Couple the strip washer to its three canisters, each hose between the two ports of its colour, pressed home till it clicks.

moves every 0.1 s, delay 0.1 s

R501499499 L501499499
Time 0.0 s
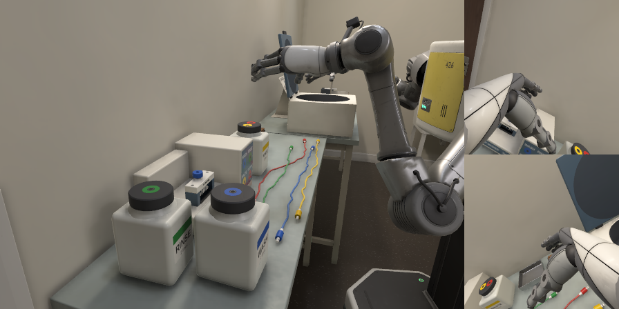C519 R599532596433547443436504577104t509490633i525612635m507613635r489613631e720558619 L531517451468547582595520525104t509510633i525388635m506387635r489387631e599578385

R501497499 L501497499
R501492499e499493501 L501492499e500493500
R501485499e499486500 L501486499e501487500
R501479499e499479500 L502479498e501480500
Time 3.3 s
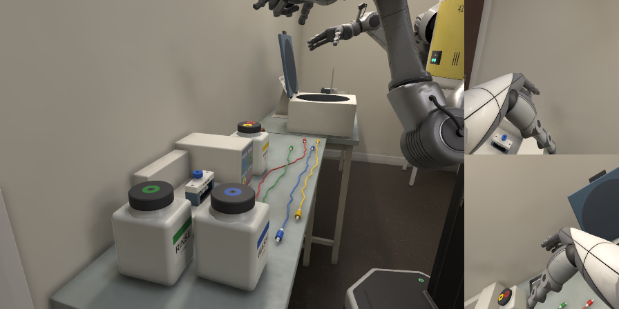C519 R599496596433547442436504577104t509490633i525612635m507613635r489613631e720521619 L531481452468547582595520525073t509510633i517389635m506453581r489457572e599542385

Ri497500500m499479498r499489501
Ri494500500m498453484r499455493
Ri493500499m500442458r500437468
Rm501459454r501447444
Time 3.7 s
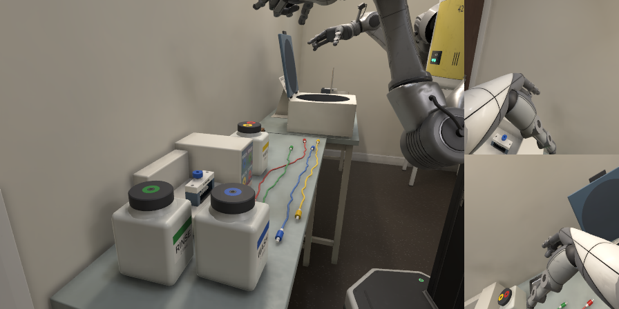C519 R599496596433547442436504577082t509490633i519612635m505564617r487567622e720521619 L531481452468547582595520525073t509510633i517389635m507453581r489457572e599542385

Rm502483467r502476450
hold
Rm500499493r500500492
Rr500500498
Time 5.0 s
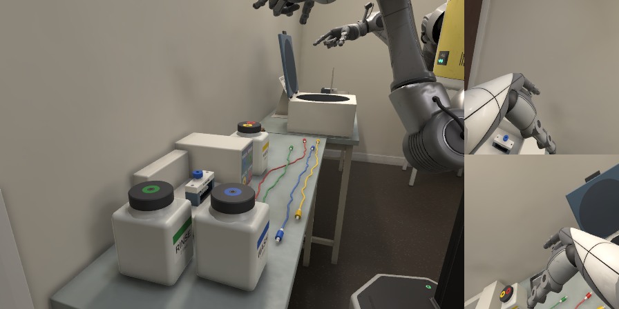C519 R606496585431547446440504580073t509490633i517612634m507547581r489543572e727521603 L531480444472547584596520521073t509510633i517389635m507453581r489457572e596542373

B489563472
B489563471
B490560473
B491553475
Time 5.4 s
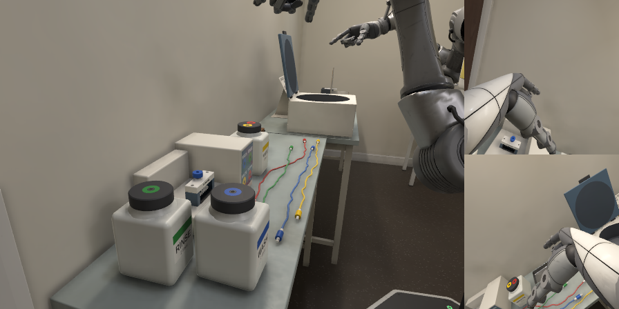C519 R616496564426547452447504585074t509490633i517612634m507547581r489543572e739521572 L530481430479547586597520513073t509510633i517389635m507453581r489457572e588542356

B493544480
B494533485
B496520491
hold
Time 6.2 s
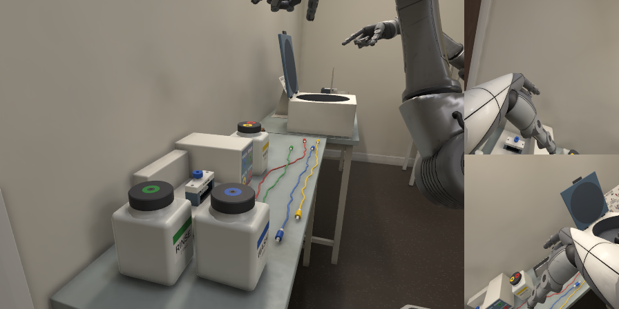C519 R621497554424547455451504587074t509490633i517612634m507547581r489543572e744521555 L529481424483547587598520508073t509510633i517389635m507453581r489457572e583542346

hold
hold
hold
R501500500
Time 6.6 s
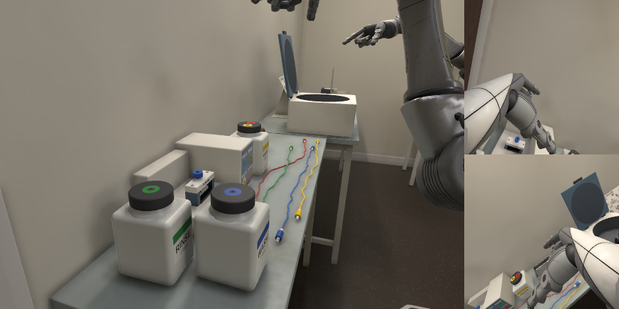C519 R621496553424547455451504587074t509490633i517612634m507547581r489543572e744521555 L529481423483547587598520508073t509510633i517389635m507453581r489457572e583542346

hold
hold
hold
hold
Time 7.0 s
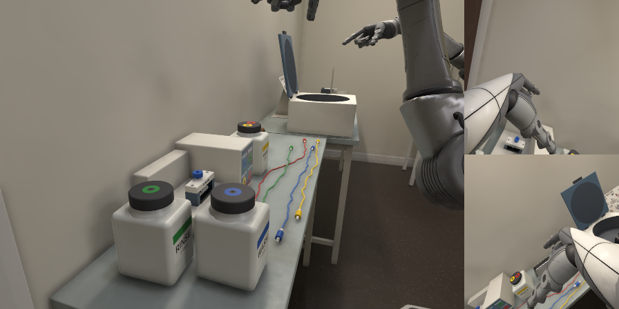C519 R621496553424547455451504587074t509490633i517612634m507547581r489543572e744521555 L529481423483547587598520508073t509510633i517389635m507453581r489457572e583542346

hold
hold
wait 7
R499504486490497500500t500503501i499493502 L505504508498502502500t500497501i499502501
R496509472479494500500t501507501i499490502 L510509519495504504500t501493501i499505501
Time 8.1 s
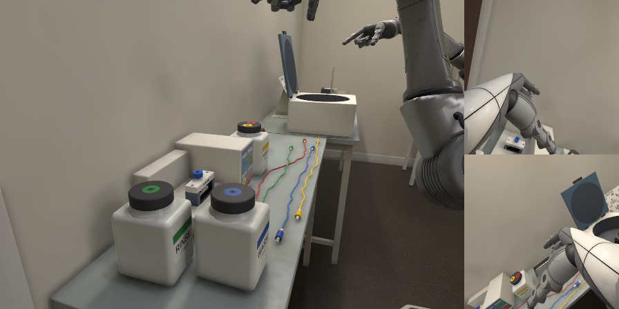C519 R621496553424547454451505587073t509490633i517612634m507547581r489543572e744522555 L529481424483547587598521508073t509510633i517389635m507453581r489457572e583542346

R493514458467492498500t502510501i500488501 L514515531491506506500t502490501i500508501
R491515450459489497500t502510500i500489500 L517518539489507507500t502490500i500509500
R491512448455488496500t501509500i500490500 L520520542489508508500t501491500i500510500
R491505451454488496500t502509500i500490500 L522519542489509509500t502491500i500510500
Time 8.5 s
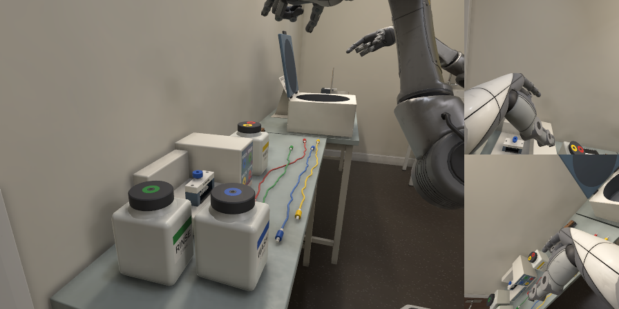C519 R618501534433518428441546567054t511502634i516597636m507547581r489543572e738531553 L535488438486557581595530496056t511498634i516400636m507453581r489457572e582543352

R488494462454490498500t502510500i500490500 L525518541489509510500t500495500i500504500m500500499r500500499
R483486475454494500500t501509500i500490500 L527516540489509511500t501478499i501520499m500500497r500500497
R479483489453497501500t502509500i500489500 L530515539490510511500t500501500i500499500m501500500r501500500
R476484499453499500500t501509500i500489500 L531513538490510511500t500502500i500498500m500500501r500500501
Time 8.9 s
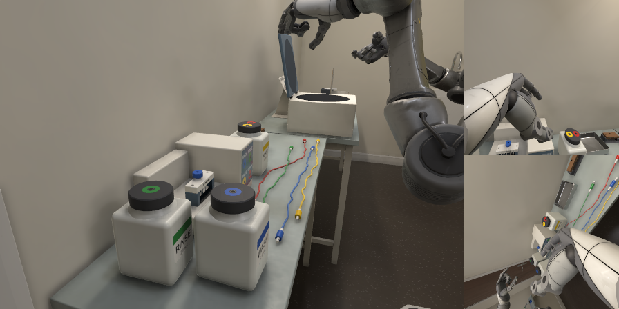C519 R612496521441468426437576517036t512513634i516584636m507547581r489543572e727545548 L546496455486567573588542479033t513483634i517416636m507453579r489457570e581543359

R472488509453501498500t501509500i500494500 L534512537491510512500
R470493516453502497500t501507500i500495500 L534512536491510513500i500499499
R467500522453503495500t501508500 L530515533489509512500
R465507526454503494500t500509498i501485497m500500499r500500498 L522521530488506510500e493493518
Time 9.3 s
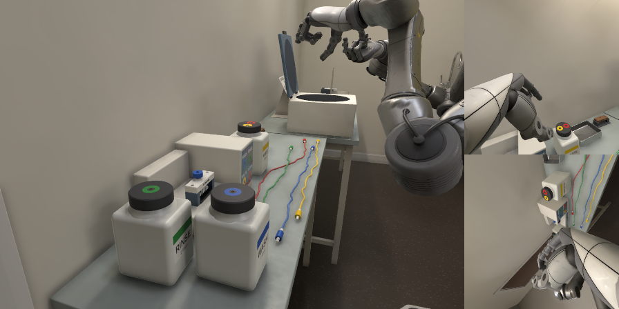C519 R599491528439429463438571465022t514523634i516575636m507547580r489543572e714558540 L559502471482574565575552461043t512490634i516409635m507453580r489457572e579543369

R463516529454505493500t500499500i500499500m500501500r500500499 L507530525486502506500
R461524530455506491500t500500501m500501500 L492539520484498503500
R460532530455506489500t500499501m500500501 L485544515483495501500
R461539530456507489500 L483545511483494500500
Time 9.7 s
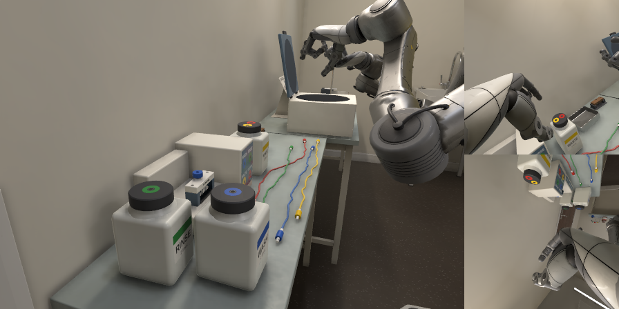C519 R583499543431429516441541430018t514526635i517572636m507548580r489543571e704564533 L560517481476585548571549449043t512490634i516409635m507453580r489457572e578541375

R463546528458508488500 L482545507482494500500e497494511
R466550525460509487500 L482545503482493500500e496493511
R469553522462510487500 L481545499482493500500
R472556522463512486500e488479532 L481545497481493500500
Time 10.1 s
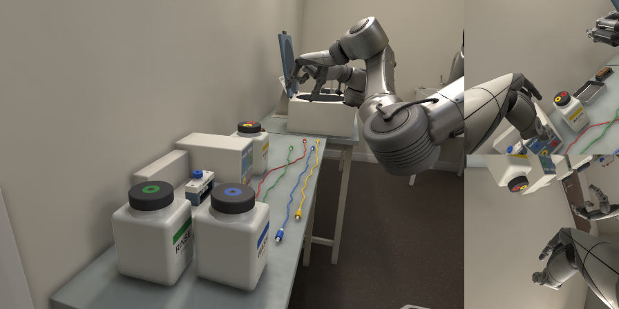C519 R566520556427464558437505423017t515527634i517573636m507547581r489543571e699563537 L552537483473594521576534445043t512490634i516409635m507453580r489457572e577539380

R477557525464515486500e484479530 L482545493481492499500
R483558529464518486500e480483524 L482545490481492499500
R489558531464521487500e477490514 L482544486480492500500
R494558531464523487500 L482543482479492500500
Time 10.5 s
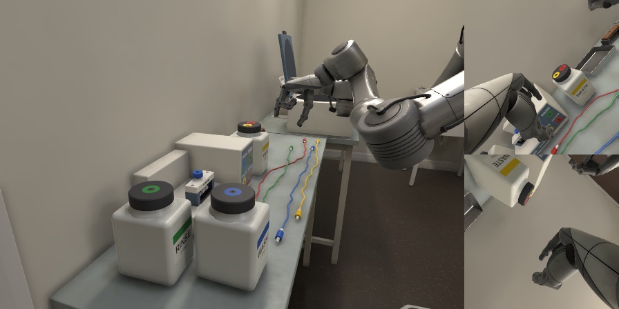C519 R558546568440514579420481443017t515527634i517574636m507547581r489543571e691557545 L544557479473596491582518446043t512490634i516409635m507453580r489457572e577538385

R501558527465527486500 L483541477479491500500
R507557523468531485500 L483538474479490499500
R515552519471535485500 L482534470480489499500
R521544516476536485500 L482530468480489499500e499496511
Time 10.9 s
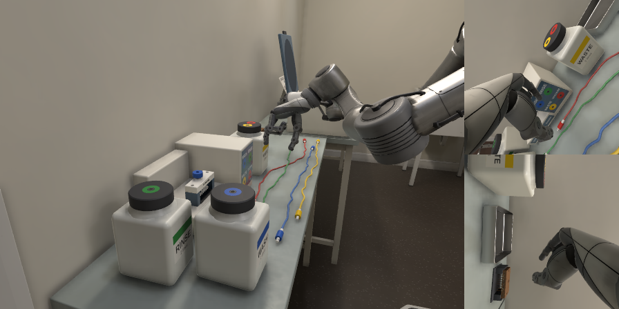C519 R560573580480561577403480490017t515527634i517574636m507547581r489543571e678560540 L536574468477588459589502455043t512490634i516409635m507453580r489457572e578538390

R522529512484530486500 L486523471483491499500
R520515510491522489500 L491514479488494500500
R514504507496513493500 L497506488494497500500
R508500504499506497500 L500502495497499500500
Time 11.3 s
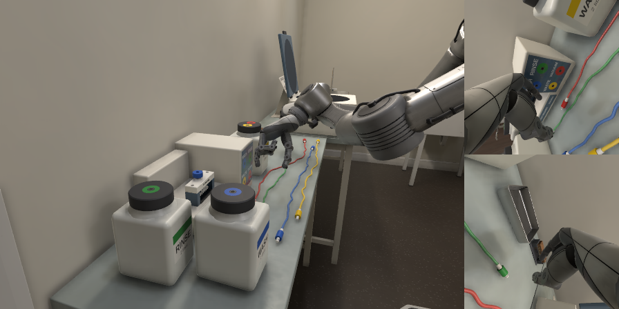C519 R569586584519577561405499531017t515527634i517574636m507547581r489543571e669562535 L530583457484577438594492467043t512490634i516409635m507453580r489457572e578537392

R503498501500502499500
hold
hold
hold
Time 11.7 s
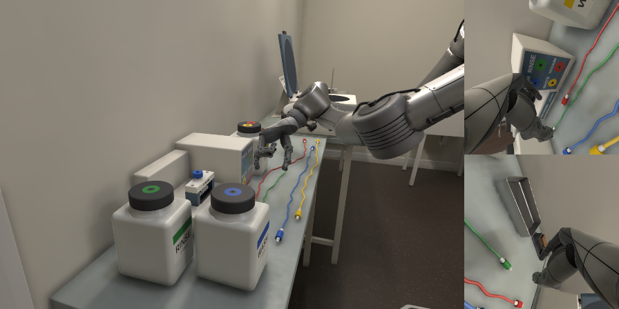C519 R570586585521577561406500533017t515527634i517574636m507547581r489543571e668562535 L530583457484576437594492467043t512490634i516409635m507453580r489457572e578537393

hold
R502498499
R502497498 L501498497
R502497498
hold
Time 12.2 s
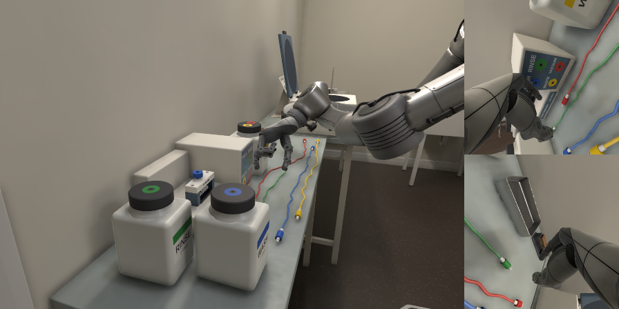C519 R570585584521577561406500533017t515527634i517574636m507547581r489543571e668562535 L530583456484576437594492467043t512490634i516409635m507453580r489457572e578537392

hold
hold
R501512499 L498505491500500498500
R501526499501499500500 L495513483499500496500
R502536498501498499500 L491520474498500495500
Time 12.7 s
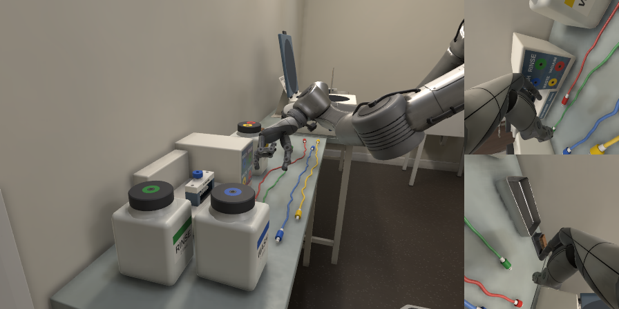C519 R570589585521577561406500533017t515527634i517574636m507547581r489543571e669563534 L530584454486576437594490467043t512490634i516409635m507453580r489457572e578538390

R502539499501497499500e504503496 L489524469498501494500
R502540499501498500500e502503495 L488526467498501493500
R502539499 L488527468498501493500
R501528498 L491530473498500494500
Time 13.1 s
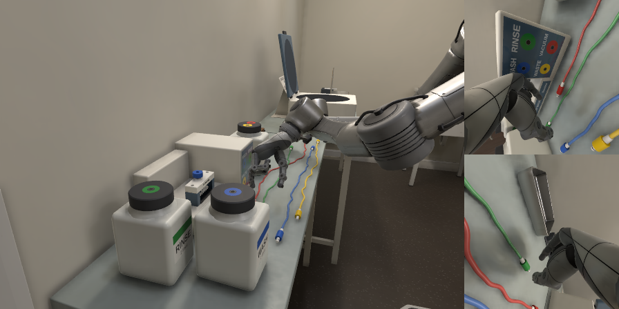C519 R571608585520575562405501530017t515527634i517574636m507547581r489543571e670565531 L524596440493575434592479466043t512490634i516409635m507453580r489457572e578540381

R501516499 L493532479499500496500e503505494
R501506499 L497528487e503504499
R502506499500499500500i500501500 L500520493
L507510496
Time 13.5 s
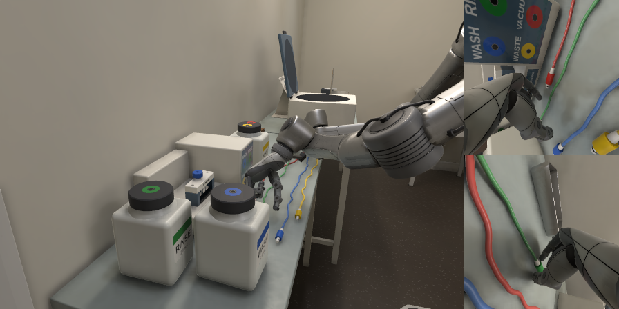C519 R571611584519575563405499530016t515527634i516573635m507547581r489543571e670565530 L523608434496574433591475467043t512490634i516409635m507453580r489457572e579542380

Ri501501500 L515503495
L522501492
Rt500501500 L525501490i501501501
L524501491
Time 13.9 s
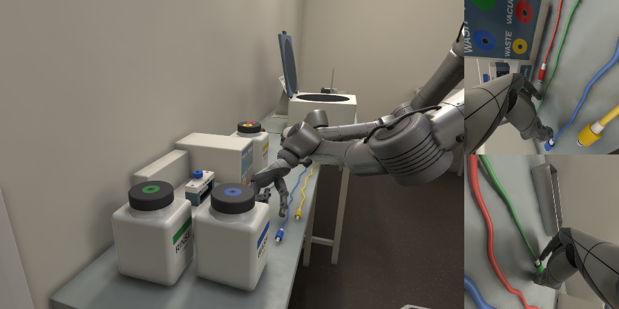C519 R571611584519575564404500529017t515527634i516573635m507547581r489543571e670565530 L530608431495575434591476466044t512490634i515407635m507453580r489457572e582545374

Ri501502501 L521499493i502502501
L512491497
L504483501
L499485503499500499500
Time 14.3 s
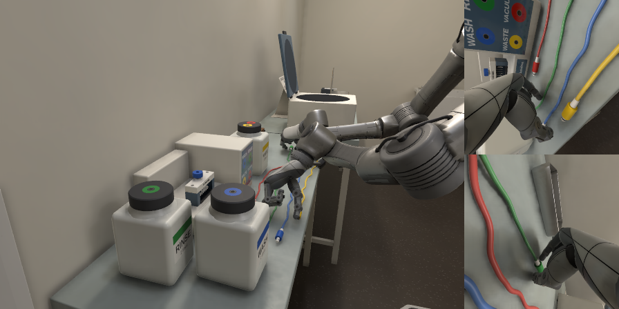C519 R571611584519575564404499529017t515527634i516573635m507547581r489543571e670565530 L535606430495575434591476466043t512490634i517409636m507453580r489457572e582546371

L500493501
Li499500500
Rt500502499i501503500 L500499500
hold
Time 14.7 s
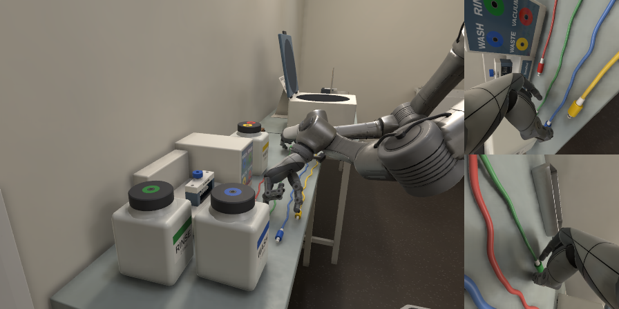C519 R571611584519575564404499529017t515527634i516573635m507547581r489543571e670565530 L535603430496574433591475466043t512490634i516409636m507453580r489457572e582546371

hold
hold
Rt501507499i502495499m500500499
Rt502517496i503485496m500500496r500501497
Rt503528492i505474492r500500497 L500500501
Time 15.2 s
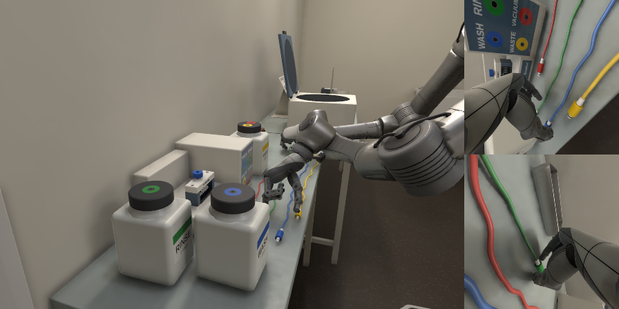C519 R571611584519575564404499529013t515530633i517571634m507547579r489543570e670565530 L535603430496574433591475466043t512490634i516409636m507453580r489457572e582546371

Rt502527491i504476491m500500496r500500497
Rt501517495i502487496m500500497r500500497
Rt500508498i500495499m500500497r500500497
Rt499499501i499503502m500500497r500501497
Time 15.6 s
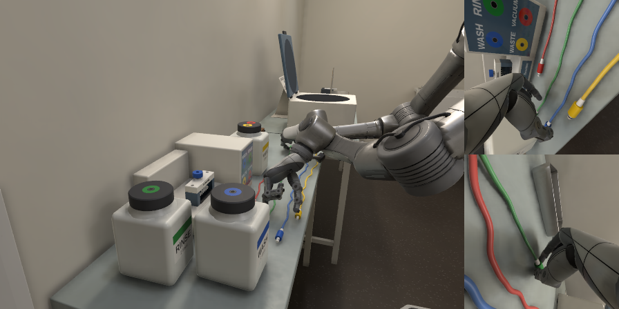C519 R570611584519575564404500529003t516536633i518564633m507547574r489544565e670565530 L535604430496574433591475466043t512490634i516409636m507453580r489457572e582546371

R502503500t500507498i501495499m500500497r500501497 L499498506
R502500500t501520493i503481493m500500497 L497497515
R502499500t503533485i506469484m500500497r500501498 L495495528e495493529
Rt503533484i506469483m500500497r500501498 L493493538e495490540
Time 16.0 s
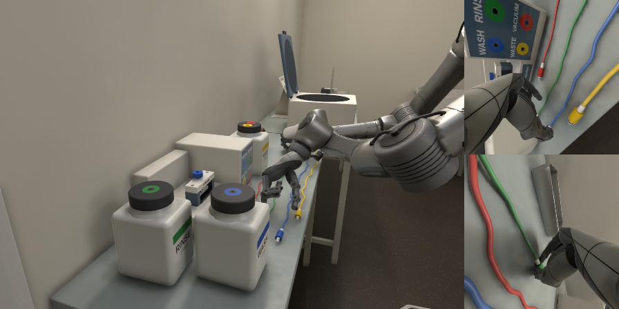C519 R570611584519575563404500529002t516537633i517563633m507547570r489545562e670565530 L533603439496574433591475467043t512490634i516409636m507453580r489457572e581544378

Rt504535484i507468483m500501497r500501498 L491495543e498489548
R502499500t504535484r500501498 L489499544e502488552
Rt504535484i507467483 L490502539
Rt504535483i507467482 L491503530
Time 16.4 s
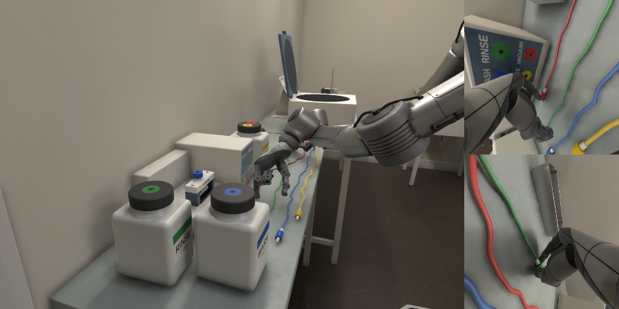C519 R571611584519575563404500529002t516537633i517563634m507548568r489546560e671565530 L529602455496574432591474467043t512490634i516409636m507453580r489457572e582540398

Rt504534483 L494504518
Rt503534483 L497502508
Rt503534483
Rt503534484
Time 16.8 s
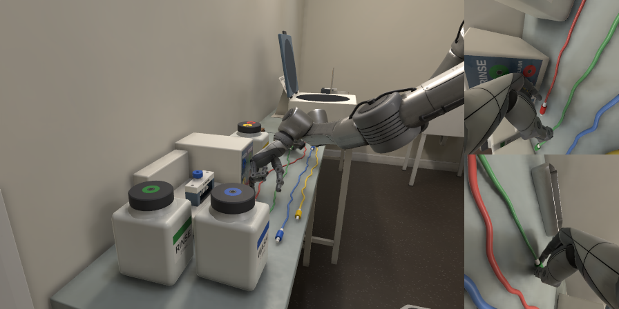C519 R571611584519575563404500529002t517537633i517563634m507548568r489546560e671565530 L528603460496574433591475467043t512490634i516409636m507453580r489457572e583538405

Rt503534484
Rt503534483
Rt503534483
Rt503534483
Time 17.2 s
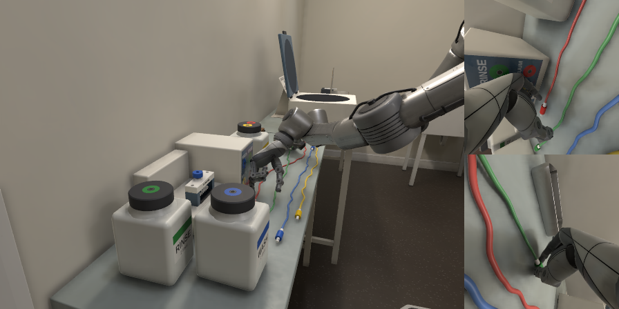C519 R571611584519575563404500529002t516537633i517563634m507548568r489546560e671565530 L528604460496574433591475466043t512490634i516409636m507453580r489457572e583538404

Rt503534483
Rt503534483 L501499498
Rt503534483i507466481
Rt503534483 L501499498
Rt502531486i506469484
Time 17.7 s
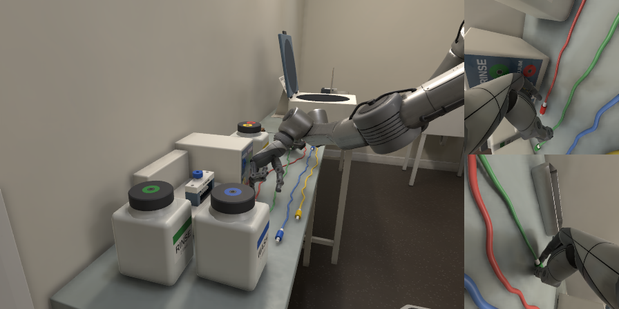C519 R571611584519575563404500529002t517537633i517563634m507548568r489546560e671565530 L528604460496574433591475466043t512490634i516409636m507453580r489457572e583538404

Rt502532485i506468483
R501498499t503534483i507466481 L501500499
R501494499t503534484 L502505498
R501488499t502531486i506469484 L503509498
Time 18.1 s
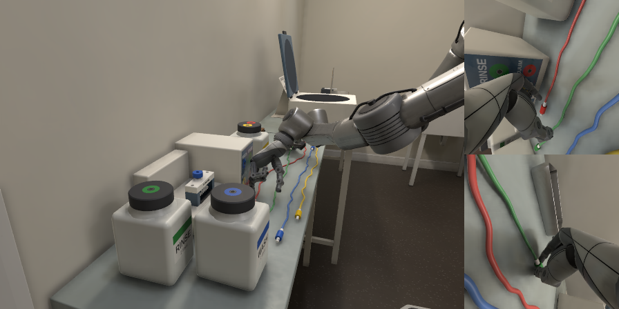C519 R571611584519575563404500529002t516537633i518563634m507548568r489546560e671565530 L528604460496574433591475466043t512490634i516409636m507453580r489457572e583539404

R500481499t501524491i505475489m500501499r500501499 L503509498
R501477498500501500500t499516495i503483493m500501498 L502505498
R505478495500502500500t499513496i503485495 L501502493
R510482491500503500500t499515495m500499500 L501501488i501499499
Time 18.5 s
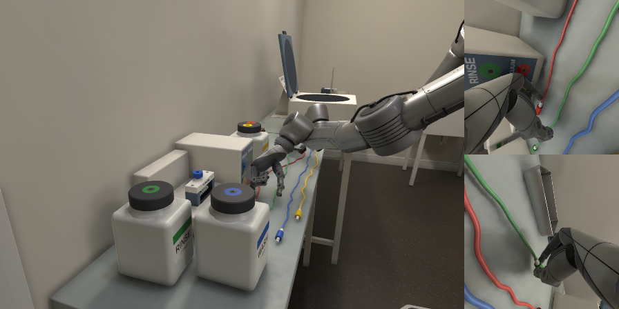C519 R572602584520575563405500530004t516536633i517563634m507549566r489547559e672565531 L528607459496574433591475466043t512490634i516409636m507453580r489457572e584540404

R514489487500504500500t500517494i503484494r500500501 L501500481
R517494485500505500500t500522492i503480491m500500501 L502500477
R518498485500505500500t501525490i504477489 L502500475
R517499485499505500500t501529488i504473487 L502500476
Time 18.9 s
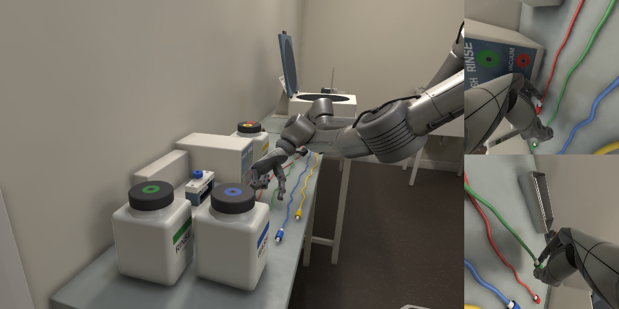C519 R578599579523576561407500536004t516536633i517562634m507549567r489547560e676567528 L529607451495574433591475466044t512490634i516408635m507453580r489457572e583542394

R518501485499506500500t501528488i505475487 L501500480e495501482
R517502485500506500500t500520493i504482492m500500499r500500499 L500498485
R515507487500504500500t499517494i502485494e507504493 L500489491i500500501
R512512489500503499500t499516495i501486495m499500500 L503480496
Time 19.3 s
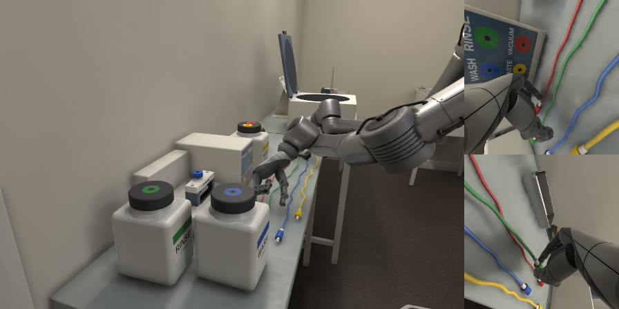C519 R585601573527577558410500543004t516536633i519563634m507549566r489547559e680570524 L529606445495574433591475466044t512490634i517408635m507453580r489457572e581543387

R508517494t499515495m500500501 L513473496501499503500
R504520497500501500500t499515495r500500501 L523473494502499507500
R501515499t499515495 L527481492502499508500
R500507499t499515495 L524490493502499507500
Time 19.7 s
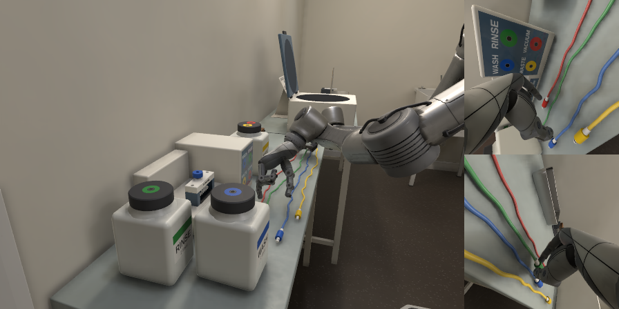C519 R587608571529576558410500545004t516536633i517563634m507549567r489547560e682571522 L534597443491576435592482466044t512490634i516408636m507453580r489457572e581544381

R500502499t499515495 L515497495501499504500
R500501499t501518495 L506499498500500502500
Rt501518495 L502500499
Rt502518495
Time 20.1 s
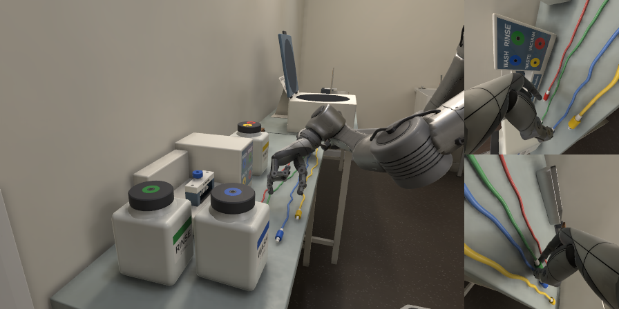C519 R587610571529576558410500545004t516536634i517563634m507549567r489547560e681571521 L539595442487576436593488466044t512490634i516408636m507453580r489457572e582546378

Rt502518494
Rt502518494i503484495
R501499499t502518494
Rt502518494i503483494
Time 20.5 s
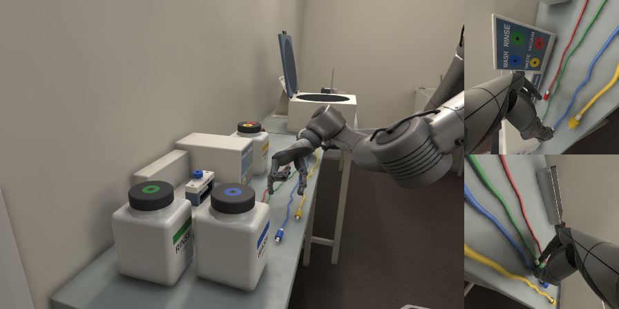C519 R587610571529576558410500545004t516536634i518564635m507549567r489547560e682571521 L540596442487576436593487466044t512490634i516408636m507453580r489457572e582546379

Rt502519494
R500500499t502519494
Rt502519494
Rt502519493i502482493 L501499499
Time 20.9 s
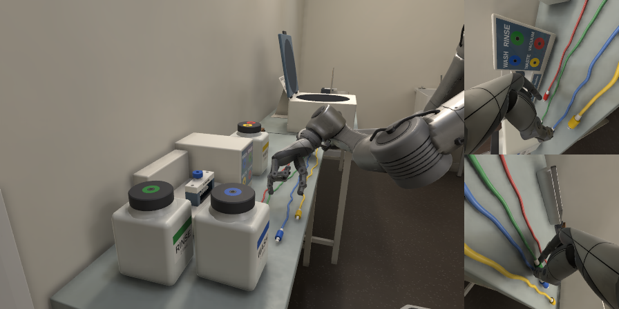C519 R587610571529576558410500545004t516536634i518564635m507549567r489547560e681571521 L540596442487576436593487466044t512490634i516408636m507453580r489457572e582546379

Rt502523491i503478491
Rt503527489i504474489
Rt504531486i506471486
Rt503528488i505474488m500500501r500499501 L502499498i500502500
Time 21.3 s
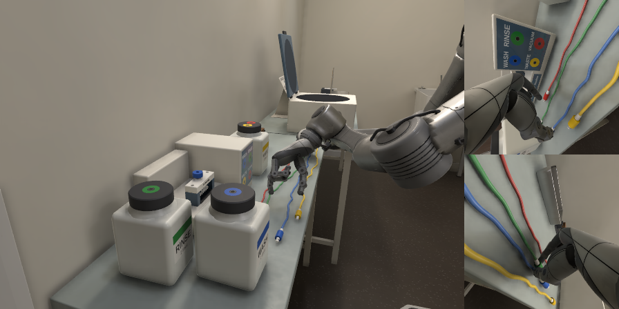C519 R587610571529576558410500545003t516537634i518563635m507549567r489547560e681571521 L540596442487576436593487466044t512490634i516408636m507453580r489457572e582546379

R500500499t501514495i501488495m500499505r500498504 L505500498501500502500t501497500i500506500
R499501499t499497500i500504500m499499509r500497507 L508500497501500503500t501493500i500509500
R499501500t498491500i499510500r500500507 L512501496501499503500t502492500i500510500
R498500500t498490501i499511501m500500504r500499506 L513501496501499504500t502492500i500510500e503503496
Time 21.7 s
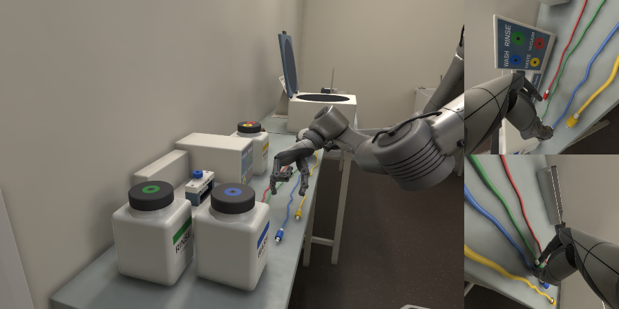C519 R586610571529576558410500545005t516535634i517566635m507548574r489544566e681571521 L542596441485576437594490466036t513486634i516416636m507453580r489457572e584547377

Rt498490501m500500502r500499505 L514501496501500504500t501493500i500506500
R499494499t499492500i500502500m500500502 L514501495501500504500t501493500i499506500
R501484499t499494500m500500502 L514501495501500504500t501496500i500502500
R506474508i500499500m500500502 L512501495500500504500t500492498i501514497m500500499r500500499
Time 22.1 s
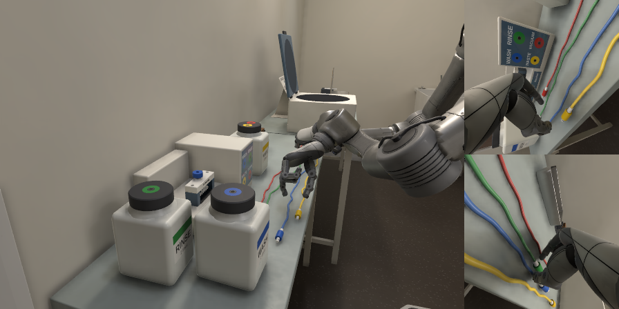C519 R586607571529576558410500544020t514524634i517574635m507548578r489544572e680571522 L548597440480576439594497466022t514476634i516424636m507453580r489457572e586549374

R516469523500498500500t500502500m500500502 L510500496500499503500t500499500i500502500m500500501r501500500
R525474538500496500500t501504500 L507507498t500498500m500500501
R530484547500495500500e530485531 L503518499500500501500t501491498i501506498m500500499r500500499
R533492552500495500500m500500501e533483532 L501526499t500498500i499498500m500500499r499500500
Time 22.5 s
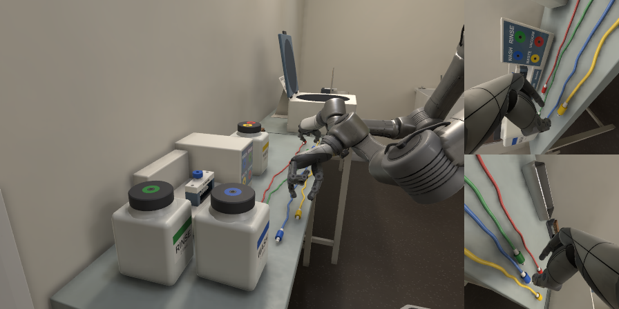C519 R594598585526577559408500540018t515527634i516574636m507547579r489544572e690567531 L550600439478576438594500467015t515472634i517429635m507453580r490457571e588551374

R534494553500495500500e533481530 L500528499
R530495547500496500500e528482524 L501525499i499494501m500500501r500500501
R524495536501497500500e521484518 L501518499
R516496523501498500500 L501510499
